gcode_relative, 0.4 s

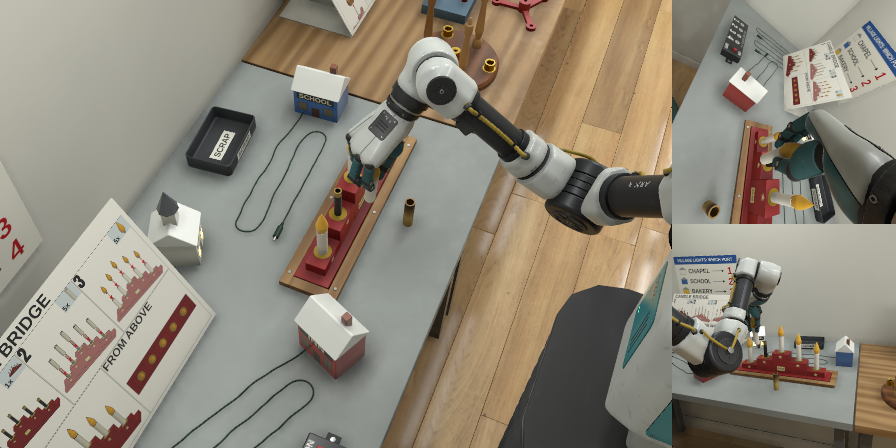R 493 -267 218, 12 -5 -99, 42 91 0, 11, tips 15 32 125, 24 59 125, 6 58 126, -10 43 55, -22 42 51. Base. Camera 205 518 1236, 24 -53 -81, -91 -41 0

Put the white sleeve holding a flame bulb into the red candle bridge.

G91 G1 X39.7 Y1.4 Z-5.7 A-2.1 B-4.5 C0.2 S0.0
M100 (thumb) 0.8 4.3 -2.0
M100 (index) 0.2 -1.2 -0.1
M100 (middle) 0.2 -1.2 -0.7
